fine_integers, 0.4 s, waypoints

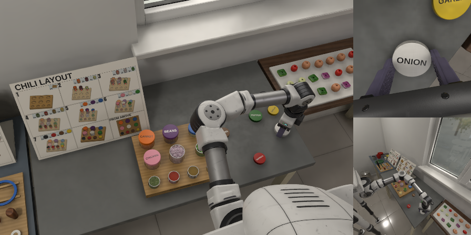R 619 -408 17, 0 0 -100, 61 -80 0, 58. Base. Camera 109 241 1165, 50 -20 -84, -33 -94 3
61869,-40802,1651,-29752,-10053,-17,5782,0,0,0

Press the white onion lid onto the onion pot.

62361,-26311,6605,-29763,-10069,-13,4752,-7,18,2
